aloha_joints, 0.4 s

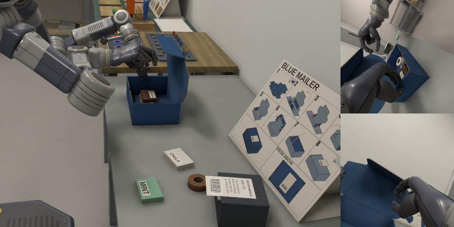R joints 28 62 -109 113 -32 -92 100, 523 -42 186, 79 3 -61, 61 -9 79, 16, tips 16 34 122, 23 66 125, 6 65 124, -10 40 64, -21 39 58. L joints 36 37 -38 84 70 -86 -89, 537 131 84, 40 -21 -89, 11 98 -18, 14, tips 15 -34 124, 24 -63 126, 6 -63 125, -10 -41 56, -22 -41 51. Torso joints 552. Base. Camera 255 -1266 649, 25 86 -45, 97 -24 7
[0.622, 0.645, -0.655, 1.462, 1.225, -1.504, -1.552, 0.15, 0.015, -0.034, 0.124, 0.024, -0.063, 0.126, 0.006, -0.063, 0.125, -0.010, -0.041, 0.056, -0.022, -0.041, 0.051, 0.493, 1.078, -1.900, 1.967, -0.567, -1.610, 1.737, 0.17, 0.016, 0.034, 0.122, 0.023, 0.066, 0.125, 0.006, 0.065, 0.124, -0.010, 0.040, 0.064, -0.021, 0.039, 0.058, 0.552, 0.000, 0.000, 0.000]

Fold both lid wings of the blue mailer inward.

[0.655, 0.713, -0.589, 1.419, 1.333, -1.564, -1.282, 0.33, 0.015, -0.024, 0.124, 0.024, -0.070, 0.126, 0.006, -0.070, 0.125, -0.010, -0.040, 0.062, -0.021, -0.039, 0.058, 0.848, 1.159, -1.898, 2.137, -0.374, -1.278, 1.847, 0.33, 0.015, 0.023, 0.124, 0.024, 0.070, 0.126, 0.006, 0.070, 0.125, -0.010, 0.040, 0.066, -0.021, 0.039, 0.059, 0.552, 0.000, 0.000, 0.000]
